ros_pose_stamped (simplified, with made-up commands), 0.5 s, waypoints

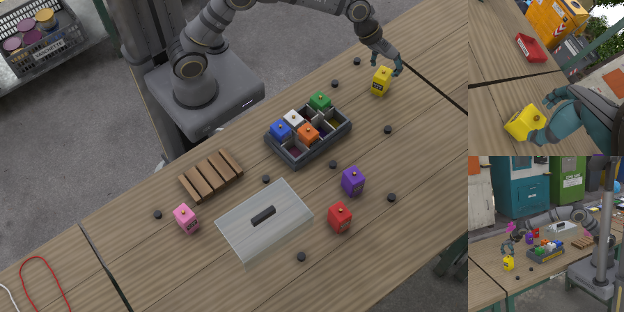R 404 453 102, 0 0 -100, 94 33 0, 52, tips 13 7 104, 20 71 105, 6 71 105. Base. Camera 1025 -375 1285, -47 23 -85, 57 81 -10
pose: {position: {x: 0.4044, y: 0.4526, z: 0.1022}, orientation: {x: 0.578, y: 0.816, z: -0.001, w: 0.001}}
gripper: {position: 0.0521}
thumb: {thumb_x: 0.0126, thumb_y: 0.0066, thumb_z: 0.1045}
index: {index_x: 0.0201, index_y: 0.0712, index_z: 0.1052}
middle: {middle_x: 0.0056, middle_y: 0.0713, middle_z: 0.1050}
base: {forward: 0.0000, left: 0.0000, turn_left: 0.000}

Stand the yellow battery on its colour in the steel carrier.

pose: {position: {x: 0.4055, y: 0.4527, z: 0.0766}, orientation: {x: 0.578, y: 0.816, z: -0.001, w: 0.001}}
gripper: {position: 0.0523}
thumb: {thumb_x: 0.0127, thumb_y: 0.0066, thumb_z: 0.1045}
index: {index_x: 0.0201, index_y: 0.0707, index_z: 0.1051}
middle: {middle_x: 0.0055, middle_y: 0.0708, middle_z: 0.1050}
base: {forward: 0.0000, left: 0.0001, turn_left: 0.000}
